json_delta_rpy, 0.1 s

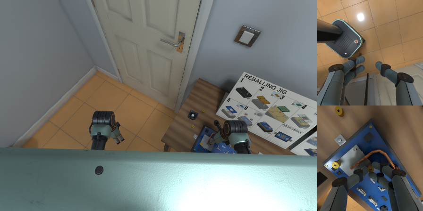R 301 -309 46, -1 0 -100, 42 -91 -1, 3, tips 0 -12 145, 12 12 147, -12 3 144. L 307 231 82, -3 3 -100, 77 64 -1, 24, tips 0 21 145, 12 -20 147, -12 -20 146. Base. Camera 113 1 872, 44 1 -90, 3 -100 0

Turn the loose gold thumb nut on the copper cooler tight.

{"right": {"position": {"x": 0.6, "y": 0.4, "z": 0.1}, "rotation": {"roll": 0.0, "pitch": 0.0, "yaw": -11.5}, "grip": 0.00, "thumb": {"thumb_x": 0.0, "thumb_y": 1.8, "thumb_z": -1.3}, "index": {"index_x": 0.0, "index_y": -2.0, "index_z": -1.0}}}
